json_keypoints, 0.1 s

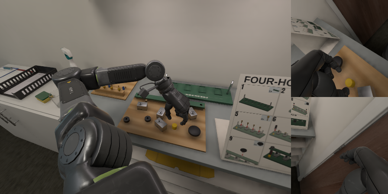R 347 -363 312, 0 0 -100, 100 0 0, 96, tips 15 -12 123, 21 106 124, 4 106 125, -13 107 122, -28 104 102. L 310 327 65, 0 0 -100, -46 89 0, 24, tips 15 -20 124, 16 -74 125, 6 -44 74, -10 -40 66, -21 -39 60. Base. Head 62 39. Camera 72 76 492, 31 69 -66, 88 -47 -7
{"right": {"points": [347.1, -362.8, 431.7, 289.1, -362.7, 311.7, 405.1, -362.8, 311.8], "thumb": [15.0, -12.0, 123.1], "index": [21.1, 105.6, 124.2], "middle": [4.0, 106.2, 125.3], "ring": [-12.5, 106.7, 121.6], "little": [-28.2, 104.4, 102.2]}, "left": {"points": [310.6, 327.0, 184.8, 300.3, 346.6, 64.9, 320.6, 307.8, 64.8], "thumb": [15.1, -20.0, 124.4], "index": [15.6, -74.0, 125.2], "middle": [6.1, -43.7, 74.1], "ring": [-9.7, -39.7, 66.5], "little": [-21.0, -38.9, 60.1]}, "base": [0.0, 0.0, 0.000], "head": [1.085, 0.684]}

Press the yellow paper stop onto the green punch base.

{"right": {"points": [347.0, -362.9, 431.6, 289.0, -362.8, 311.7, 405.0, -362.8, 311.6]}, "left": {"points": [310.0, 327.2, 176.7, 300.3, 345.3, 56.7, 319.3, 309.2, 56.7], "thumb": [15.2, -23.2, 123.9], "index": [15.6, -69.8, 124.7], "middle": [6.1, -43.8, 74.0], "ring": [-9.8, -39.7, 66.2], "little": [-20.7, -38.8, 60.1]}, "base": [-0.1, 0.1, 0.000], "head": [1.082, 0.683]}
